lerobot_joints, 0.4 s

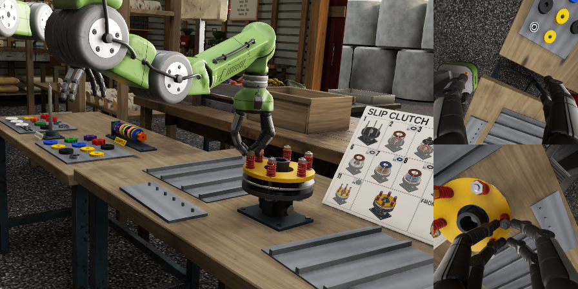R joints 9 -4 59 55 124 142 -12, 523 -268 989, -1 0 -100, -60 80 0, 16, tips 18 -17 147, 18 15 147, -18 9 147, -18 -7 147. L joints 22 37 37 27 135 127 -62, 622 416 1036, 1 0 -100, 100 9 1, 126, tips 19 74 147, 18 -74 147, -18 -74 146, -18 74 147. Torso joints 820. Base. Camera -482 -799 1250, 83 52 -22, 54 -84 6
{"right_j1.pos": 9.2, "right_j2.pos": -3.6, "right_j3.pos": 58.8, "right_j4.pos": 54.7, "right_j5.pos": 124.2, "right_j6.pos": 142.4, "right_j7.pos": -11.8, "right_grip.pos": 13, "right_thumb_x.pos": 18.3, "right_thumb_y.pos": -16.7, "right_thumb_z.pos": 147.0, "right_index_x.pos": 18.4, "right_index_y.pos": 15.1, "right_index_z.pos": 147.1, "right_middle_x.pos": -18.4, "right_middle_y.pos": 8.5, "right_middle_z.pos": 146.5, "right_ring_x.pos": -18.4, "right_ring_y.pos": -7.1, "right_ring_z.pos": 146.7, "left_j1.pos": 22.1, "left_j2.pos": 37.4, "left_j3.pos": 37.1, "left_j4.pos": 27.3, "left_j5.pos": 135.4, "left_j6.pos": 126.5, "left_j7.pos": -61.8, "left_grip.pos": 100, "left_thumb_x.pos": 18.5, "left_thumb_y.pos": 73.6, "left_thumb_z.pos": 146.8, "left_index_x.pos": 18.4, "left_index_y.pos": -74.1, "left_index_z.pos": 146.8, "left_middle_x.pos": -18.4, "left_middle_y.pos": -74.4, "left_middle_z.pos": 146.4, "left_ring_x.pos": -18.4, "left_ring_y.pos": 74.1, "left_ring_z.pos": 146.7, "t1.pos": 820.2, "forward.pos": 0.0, "left.pos": 0.0, "turn_left.pos": 0.0}

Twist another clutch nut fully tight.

{"right_j1.pos": 9.8, "right_j2.pos": -1.6, "right_j3.pos": 54.6, "right_j4.pos": 58.1, "right_j5.pos": 122.8, "right_j6.pos": 144.2, "right_j7.pos": 5.4, "right_grip.pos": 0, "right_thumb_x.pos": 18.2, "right_thumb_y.pos": 6.6, "right_thumb_z.pos": 135.8, "right_index_x.pos": 18.4, "right_index_y.pos": -16.7, "right_index_z.pos": 129.9, "right_middle_x.pos": -18.4, "right_middle_y.pos": -21.3, "right_middle_z.pos": 128.5, "right_ring_x.pos": -18.4, "right_ring_y.pos": 22.8, "right_ring_z.pos": 127.7, "left_j1.pos": 22.1, "left_j2.pos": 37.3, "left_j3.pos": 37.1, "left_j4.pos": 27.3, "left_j5.pos": 135.4, "left_j6.pos": 126.5, "left_j7.pos": -61.8, "left_grip.pos": 100, "left_thumb_x.pos": 18.3, "left_thumb_y.pos": 72.8, "left_thumb_z.pos": 147.6, "left_index_x.pos": 18.4, "left_index_y.pos": -73.4, "left_index_z.pos": 147.0, "left_middle_x.pos": -18.4, "left_middle_y.pos": -74.5, "left_middle_z.pos": 146.3, "left_ring_x.pos": -18.4, "left_ring_y.pos": 74.6, "left_ring_z.pos": 146.2, "t1.pos": 820.2, "forward.pos": 0.0, "left.pos": 0.0, "turn_left.pos": 0.0}
